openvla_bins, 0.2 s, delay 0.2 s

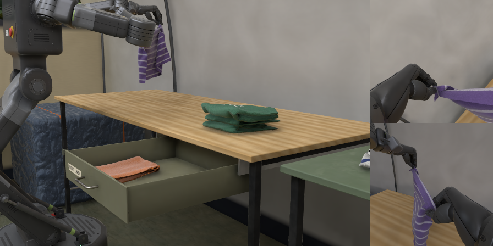R -198 -384 1973, -2 64 77, 76 -49 42, 0, tips 14 42 124, 22 51 126, 3 48 126, -13 47 122, -28 49 110. L -131 -523 2202, 54 69 49, -77 64 -5, 0, tips 15 -41 124, 23 -52 126, 4 -44 124, -13 -47 122, -28 -49 109. Base. Camera 1062, 0 -98 -18

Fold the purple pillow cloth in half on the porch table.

142 121 118 125 131 119 0 128 128 128 128 128 128 128 128 128 128 128 128 128 128 128 118 132 125 135 137 139 0 128 128 128 128 128 128 128 128 128 128 128 128 128 128 128 128 128 128
